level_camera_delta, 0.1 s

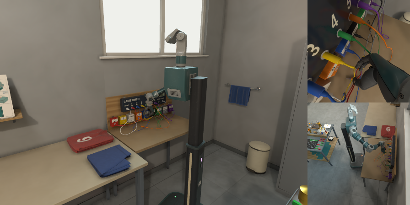R -86 630 1815, -57 82 -2, 67 48 56, 28, tips 15 25 124, 24 69 125, 6 68 125, -10 40 66, -21 39 60. Base. Camera 1556, 0 26 96, 100 0 0

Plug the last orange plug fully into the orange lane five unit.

R509497481506492489499t500500500i500501500m500500500r500500500l500500499 B500500500
